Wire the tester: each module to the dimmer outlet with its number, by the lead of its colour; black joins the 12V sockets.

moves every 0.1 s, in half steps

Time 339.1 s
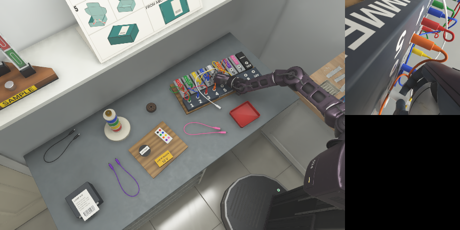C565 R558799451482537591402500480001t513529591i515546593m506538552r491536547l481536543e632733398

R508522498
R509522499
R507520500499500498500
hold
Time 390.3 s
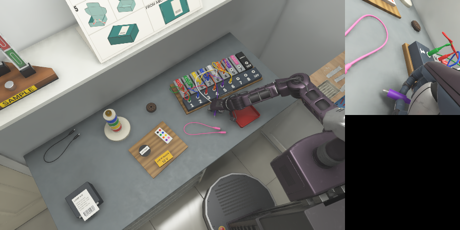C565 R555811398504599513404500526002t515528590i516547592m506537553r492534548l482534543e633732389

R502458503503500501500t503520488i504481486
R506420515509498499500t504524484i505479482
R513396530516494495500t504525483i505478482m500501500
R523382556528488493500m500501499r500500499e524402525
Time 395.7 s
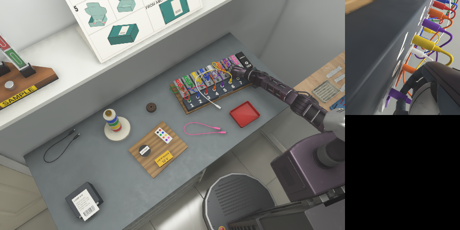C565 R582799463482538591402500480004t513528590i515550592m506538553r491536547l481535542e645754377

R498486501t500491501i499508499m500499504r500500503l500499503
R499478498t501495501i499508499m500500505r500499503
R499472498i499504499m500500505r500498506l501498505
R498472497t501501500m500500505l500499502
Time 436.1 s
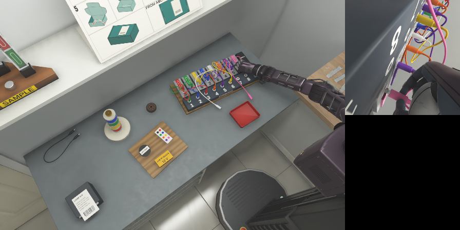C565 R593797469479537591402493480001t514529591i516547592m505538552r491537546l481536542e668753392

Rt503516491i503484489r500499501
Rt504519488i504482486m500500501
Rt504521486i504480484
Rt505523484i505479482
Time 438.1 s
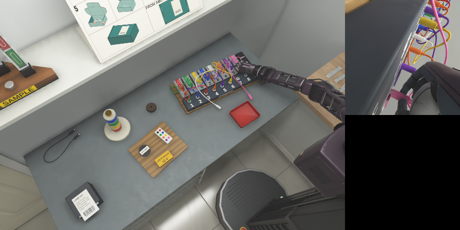C565 R594799469479539590402493480000t512531590i515548592m505538553r492536547l481536543e667753393

R501498497488500495500
R501500497
hold
hold
Rt505519488i505481486
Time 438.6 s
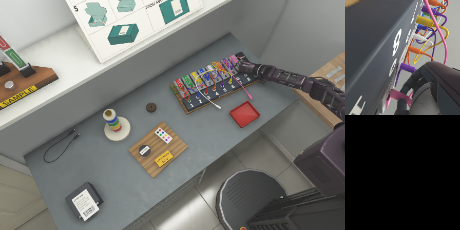C565 R594799469479542588402493481000t512531590i515548592m505538553r492536547l481536543e668751394

Rt501507496i501492496
Rt500499500i500501500
Rt500497500i500503500
Rt500495500i499504500
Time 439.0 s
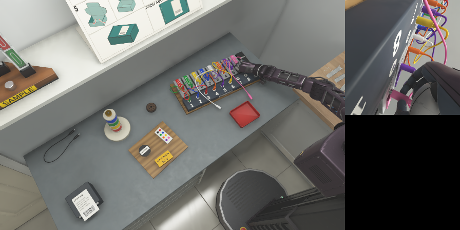C565 R594799469480542588402493481003t512529590i515550593m505538553r492536547l481536543e668751394

Rt501491500i499508499m500499504r500499504l501498502
Rt502494500i499507499m500500505r500499503l501497503
Rt502497500i500503499m500500505r500498505l500499503
Rt501501500m500500505r500500503l500500502
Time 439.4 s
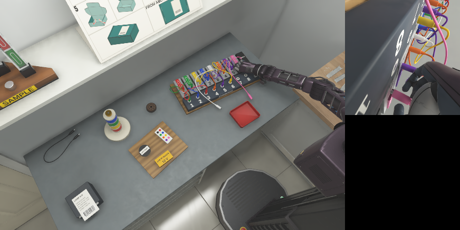C565 R594800469480543588402493481014t513522590i514557592m505538557r492535550l482533545e668751394

R498496497t501501500m500499504r500500503l500500501
R498494497m500499503r500500502l500500501
R500488496m500499502l500500501
R501482497r500500502
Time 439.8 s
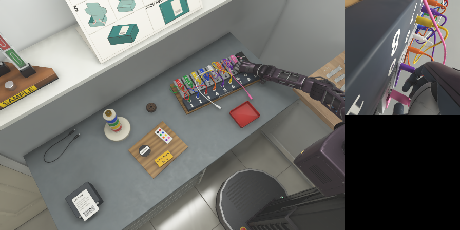C565 R594799469480542588402493481012t514522590i514557592m505537562r492534554l481533547e668751394

R501476497l501500501
R499474498r500500501l501500501
R501480497r500499501l500500501
Rl500500501
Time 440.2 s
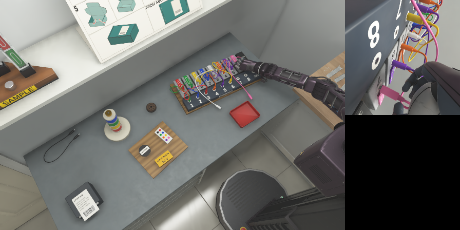C565 R594795469480543588402493481012t514523590i514557592m505536562r492534555l482533548e670751394

Rl500500501
R498498497
Rl500500501
hold
R500500496
R499502494
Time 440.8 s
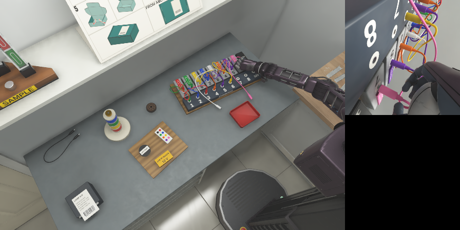C565 R594794469480543588402493481012t514523590i514557592m505536562r492533556l482533550e671751394

R498504492t500505500i500495500
hold
Ri500495500
Ri501495500
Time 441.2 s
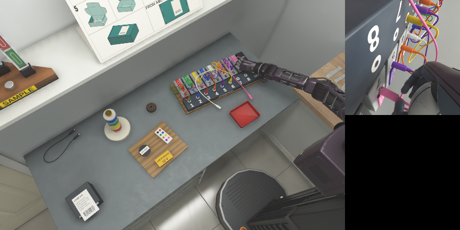C565 R594795468480542588402493480006t514526590i515553592m505536562r492533556l482533550e671752393

Ri501495500
Rt500496500i501495500
Ri500495500
Ri500495499
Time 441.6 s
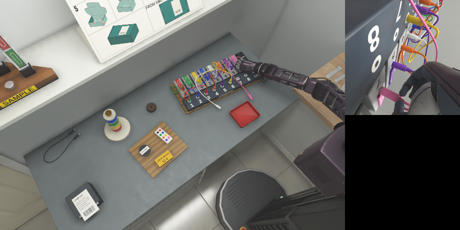C565 R594795468480542588402493481004t514525590i516546592m505536562r492533556l482533550e671752393

Rt500503499i500498498r500500499
Rt501509497i501494496m500500498r500500498l501500499
Rt501515494i502490493m500500497r500500497l501500498
Rt501511495
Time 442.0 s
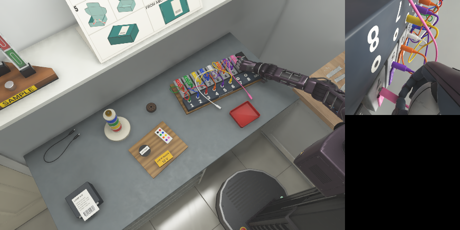C565 R594795468480542588402493481000t515531588i517540589m505536560r492533554l482533549e671752393

Rt501509496i501492496m500500497r500500497l500500498
Rt501510496i501491495l500500498
R501500497t502511495i502490494m500500497r500500498l500500498
R501504497t502513494i502489493m500500497r500500498l500500498
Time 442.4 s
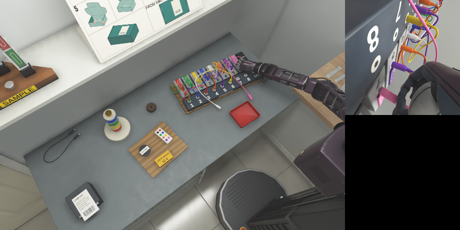C565 R594795468480542588402493481000t515532589i517540590m505536558r492533551l482533547e671752393

R502508499t502514493i502489492r500501498
R500508500t502515492i503488491m500501498l500501498
R499508498t502515491r500501498
R499508498t502516491i503487490m500501498
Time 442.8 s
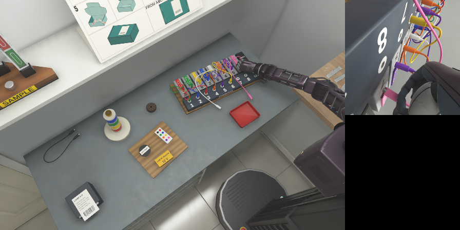C565 R594797469480542588402493481000t515533590i516540591m505537554r492534549l482534544e670751393

R499508498t502514492i503489491l500501499
R500508500t502509495i502493495r500501499l500501499
R499504498t501507496i501494496
R499498498t501509495i501493495
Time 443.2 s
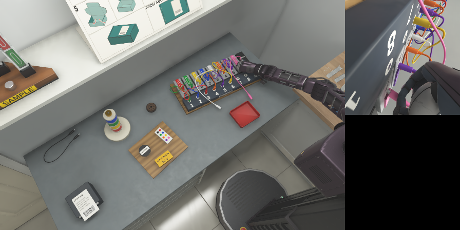C565 R594798469480542588402493481000t515533590i516541591m505538553r492535548l482535543e669751393

R496492498t502511494i502491494r499501499
R496488498t502512493i502490493
R496488498t501510494i501492494r500501500
R498492497t501502498i500501498m500500502r500500501l501498502
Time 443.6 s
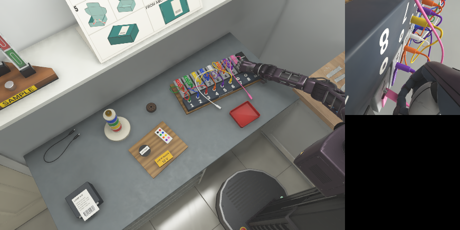C565 R594797469480543588402493481000t514533590i516541591m505538553r491536547l482535543e670752393

Rt500493500i498512500m500500505r500499504l501498505
Rt500489502i498515501m500500507r500498507l501498506
Rt500490502m500499506
Rr500499504l500500503
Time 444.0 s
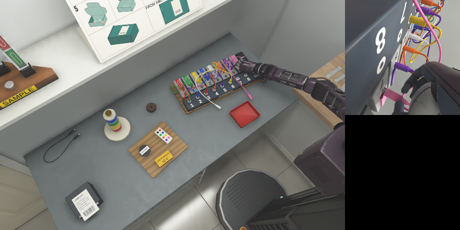C565 R594796469480542588402493481009t514524591i515554591m505537560r492534553l482533549e670752393

Rm500499503r500500502
Rm500500502
R498496497
R498492497
R500488496
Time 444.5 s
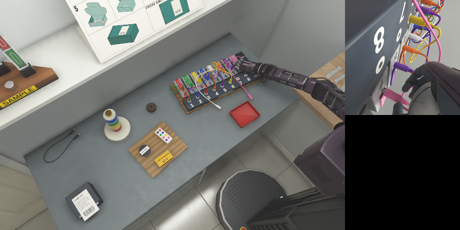C565 R594796469480542588402493481012t515522591i515556591m505537563r492534555l482533550e670752393

R501486497
R501488497
hold
R501496497
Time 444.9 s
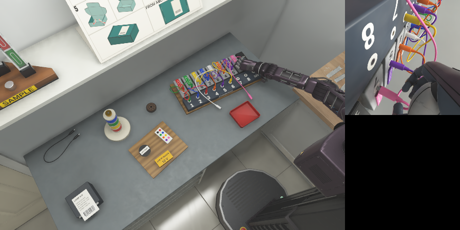C565 R594794469480542588402493481012t515522591i515556591m505537563r492534555l482533550e671752393

hold
hold
R499502498
R497506499
R497514502
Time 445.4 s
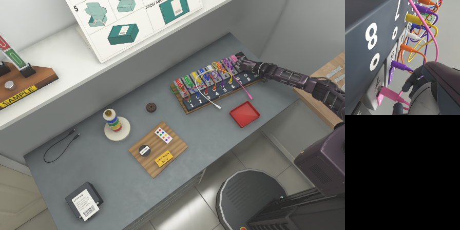C565 R594795469480542588402493481012t515522591i515556591m505537563r492534555l482533550e671751393

R496516505
R499516505
R499510503
R500504500
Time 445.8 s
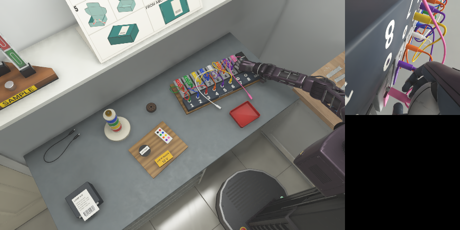C565 R594798470480542588402493481012t515522591i515556591m505537563r492534555l482533550e668750395

hold
hold
Rt500505499i500495500
hold
Ri501495500
